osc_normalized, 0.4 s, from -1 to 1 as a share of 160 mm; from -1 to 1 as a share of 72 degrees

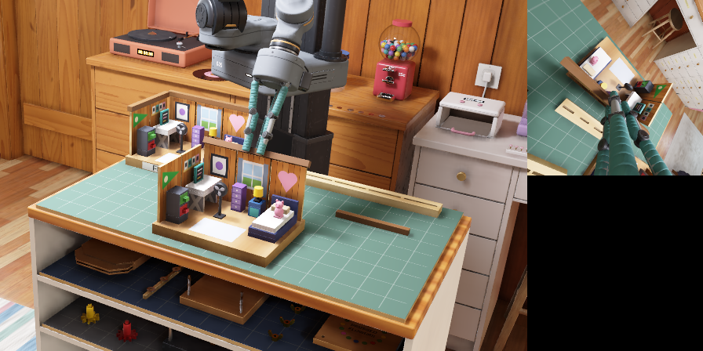R 402 422 166, 45 20 -87, 80 35 50, 22. Base. Camera 1321 1458 681, -62 -68 -38, -76 65 7

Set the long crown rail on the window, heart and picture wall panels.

[0.024, 0.004, -0.013, -0.072, 0.152, -0.001, 0.74, 0.000, 0.000, 0.000]
